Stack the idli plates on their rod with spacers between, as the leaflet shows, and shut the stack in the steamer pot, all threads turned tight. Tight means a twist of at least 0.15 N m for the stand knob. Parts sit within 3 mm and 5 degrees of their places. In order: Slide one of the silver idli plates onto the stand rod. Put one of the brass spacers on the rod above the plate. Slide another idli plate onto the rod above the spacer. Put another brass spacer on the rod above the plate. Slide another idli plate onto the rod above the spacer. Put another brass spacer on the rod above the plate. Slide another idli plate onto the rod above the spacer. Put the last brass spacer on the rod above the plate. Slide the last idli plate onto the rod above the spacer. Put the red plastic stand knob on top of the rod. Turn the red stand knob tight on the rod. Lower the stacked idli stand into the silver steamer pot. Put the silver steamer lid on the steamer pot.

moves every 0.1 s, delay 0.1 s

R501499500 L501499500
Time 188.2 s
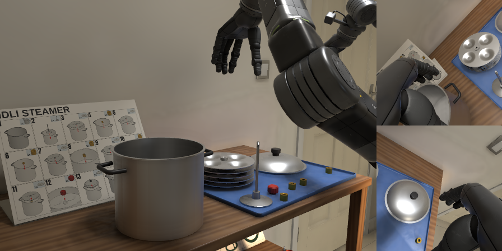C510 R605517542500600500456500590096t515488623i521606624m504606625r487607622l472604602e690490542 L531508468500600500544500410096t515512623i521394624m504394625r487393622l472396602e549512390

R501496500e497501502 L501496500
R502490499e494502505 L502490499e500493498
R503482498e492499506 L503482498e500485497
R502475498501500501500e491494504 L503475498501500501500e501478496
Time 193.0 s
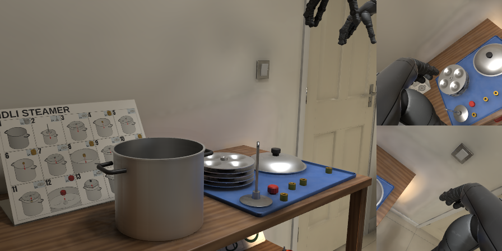C510 R649487593500600500435500576096t515488623i521606624m504606625r487607622l472604602e720479613 L595478503500600500564500423096t515512623i521394624m504394625r487393622l472396602e633478428

hold
hold
hold
hold
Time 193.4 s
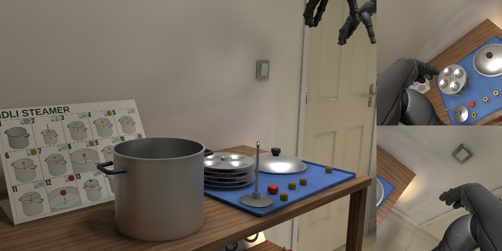C510 R648487592500600500435500576096t515488623i521606624m504606625r487607622l472604602e720479613 L594478503500600500564500424096t515512623i521394624m504394625r487393622l472396602e633478428

Li501500500r500505501
Lm501500500r500528499l501515506
Li502500500m502500500r501560478l505546502
Lr502557452l507562477
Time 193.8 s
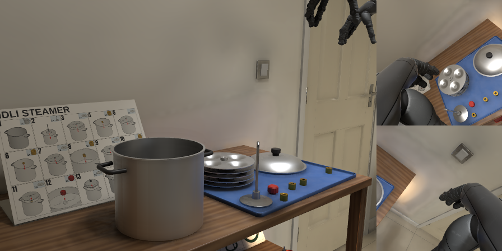C510 R649487593500600500435500576096t515488623i521606624m504606625r487607622l472604602e720479613 L595478503500600500564500423096t515512623i522395624m505394625r487414622l473406607e633478428

Lr505531448l505545454
Ll503516459
Lr500500490l501501482
Lr500500498l501499494
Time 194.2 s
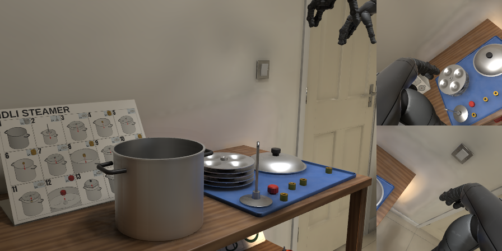C510 R649487592500600500435500576096t515488623i521606624m504606625r487607622l472604602e720479613 L595478503500600500564500424096t515512623i523394624m506394625r490460567l478462563e633478428

L500501501t500496501i500507501m500504500
L498507502t500490501i500513501m500510500
L495518503t500489501i501514500m500512500l500500499
L491531504500499500500t500487500i501511500m500512500
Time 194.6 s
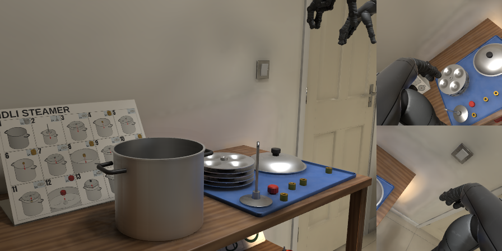C510 R649487592500600500435500576096t515488623i521606624m504606625r487607622l472604602e720479613 L594480503500600500564500424087t515505624i523405626m506401625r490460567l479461560e633479428

L487544505t500488500i500512500m500512500
L484551506500499500500t500488500i500513500m500512500
L484551506500499500500t500487500i500510500m500512500
L487542507m501505500e465566522
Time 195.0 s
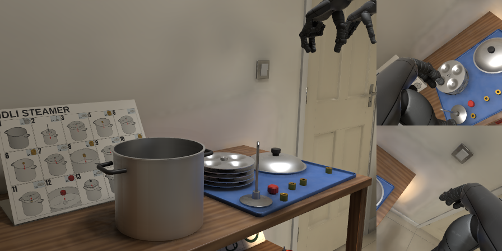C510 R649487592500600500435500576096t515488623i521606624m504606625r487607622l472604602e720479613 L588497504500600501566500424056t515490624i524421625m506417625r490460566l479461560e626493427

L491532507t500497500m501505500e466570536
L492529506499499500500t500502500m500501500e475560534
L490535504499498500500t500495499i500504499m500504499r500500499l500500499e488552525
L487545504t500499500i499500500m500502500l501500500e501547510
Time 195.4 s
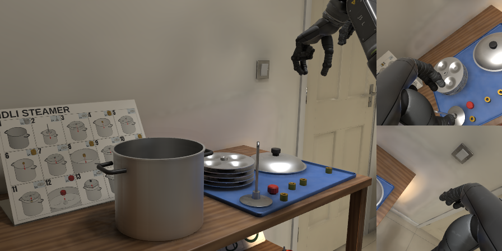C510 R648487593500600500435500576096t515488623i521606624m504606625r487607622l472604602e720479613 L584511507500600501566501425047t515485624i524424625m506422625r490460566l479461560e613519438

L484553504499498500500t500496500i500502500m500503500e509543500
L483557505t500501500i500498500m500500501e513539496
L483555505i500499500e514539499
L483555506500499501500t500501500m500499500e514539503
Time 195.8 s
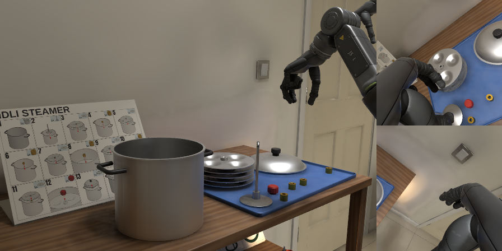C510 R649487593500600500435500576096t515488623i521606624m504606625r487607622l472604602e720479613 L577533508501600500568500427042t515482624i524425625m506424626r490460566l479461560e615536440

L483556507500498501500
L483556507
L483555506500499500500
L483555506500498500500
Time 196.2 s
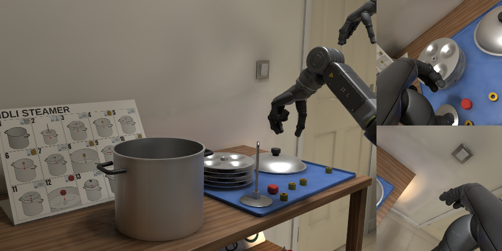C510 R649487593500600500435500576096t515488623i521606624m504606625r487607622l472604602e720479613 L570555511500600500569500428043t515482624i523425625m506424625r490460566l479461560e621551441

L484554506
L485551506
L488542505500499501500
L491529504
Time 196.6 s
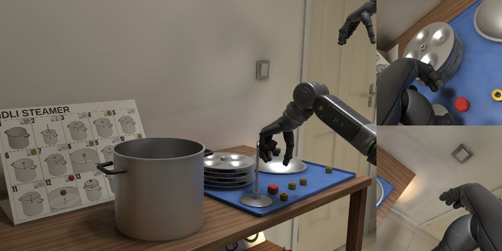C510 R649487593500600500435500576096t515488623i521606624m504606625r487607622l472604602e720479613 L563576513501600500570499429043t515482624i523425625m506424625r490460566l479461560e626560443

L495515502
hold
hold
hold
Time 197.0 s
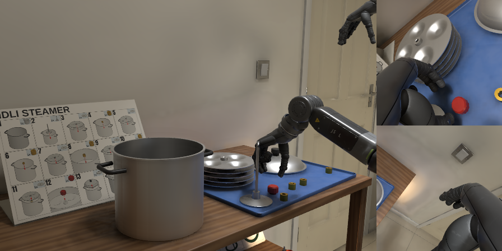C510 R649487593500600500435500576096t515488623i521606624m504606625r487607622l472604602e720479613 L561583513500600500571500429043t515482624i523425625m506424625r490460566l479461560e628563444

hold
hold
L502498501
L502497501
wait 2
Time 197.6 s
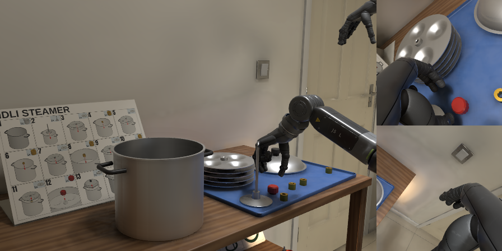C510 R649487593500600500435500576096t515488623i521606624m504606625r487607622l472604602e720479613 L561582513500600500571500430043t515482624i523425625m506424625r490460566l479461560e628563444

hold
L502504500
L503510501
L504518501
L504523502
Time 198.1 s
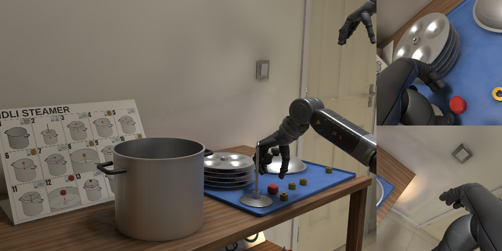C510 R649487593500600500435500576096t515488623i521606624m504606625r487607622l472604602e720479613 L561585514500600500571500430043t515482624i523425625m506424625r490460566l479461560e628563444

L504522501
L503518501
L502513500
L501511500
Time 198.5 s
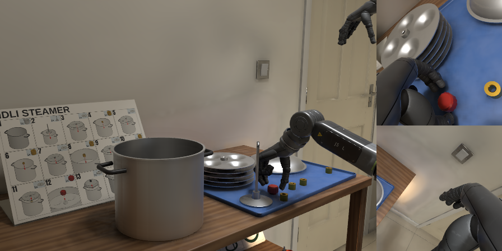C510 R649487593500600500435500576096t515488623i521606624m504606625r487607622l472604602e720479613 L562593514500600500571500430043t515482624i523425625m506424625r490460566l479461560e632567444

hold
L501502501
hold
Lt500495500i500505500m500506500
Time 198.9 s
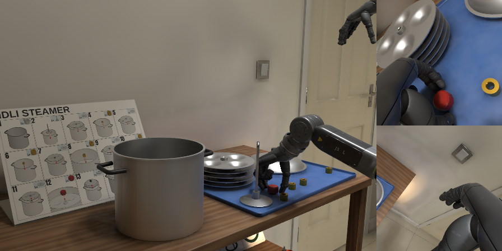C510 R649487593500600500435500576096t515488623i521606624m504606625r487607622l472604602e720479613 L562596514500600500571500430043t515482624i523425625m506424625r490460566l479461560e633568444

L501498500t500489500i500510500m500511500
Lt500489500i500511500m500511500
Lt500497500i500501500m500502500
Lt500492498i500502499m500503498r500500498l500500498
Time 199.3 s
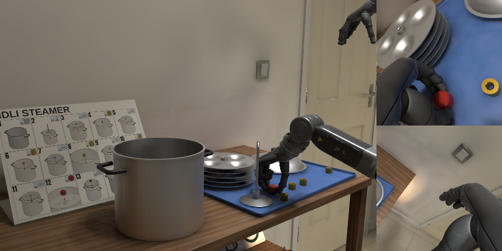C510 R649487593500600500435500576096t515488623i521606624m504606625r487607622l472604602e720479613 L562596514500600500571500430027t515475625i524433626m507433626r490460566l479461560e633568444

Lt501485496i499505498m499506497r500500497l500500497
L501495500t501485496i499507498m499507497
L501489501t501485496i499508498m500509497r500500497l501500497
L504483507m500509497r500500497
L510482518r500500497l501499498
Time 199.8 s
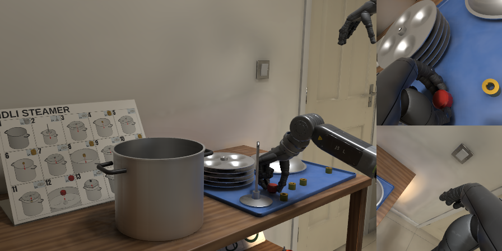C510 R649487593500600500435500576096t515488623i521606624m504606625r487607622l472604602e720479613 L562594514500600500571500430025t515473624i523433625m506432625r490460562l479461556e632567444

L518484531t501485496r500500497l500500498
L524487543t501487497i499505499m500507498l500500498
L526491545t500490497i499503499m500506498r500499497l500500498
L522496538t500488497i499504499m500507498
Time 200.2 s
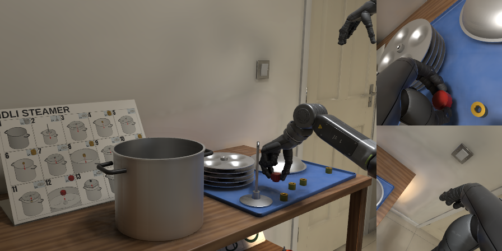C510 R649487592500600500435500576096t515488623i521606624m504606625r487607622l472604602e720479613 L568588525500600500571500430025t515473624i524434625m506433625r491460559l479461553e629567449

L515503526t501486497i499506499m500508498l500499499
L508511514t500488497i500505499m500507498r499499499
L504516504t500490498i500504499l500499499
L502514500r499499499l500499499
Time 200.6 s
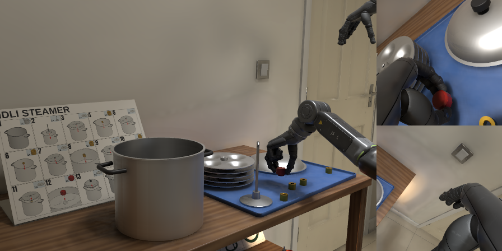C510 R649487593500600500435500576096t515488623i521606624m504606625r487607622l472604602e720479613 L574590536500600500571500430025t515473624i523434625m506432625r490459557l479460552e627570456

L501510500r500498499
L501508500l500499500
L501506500
hold
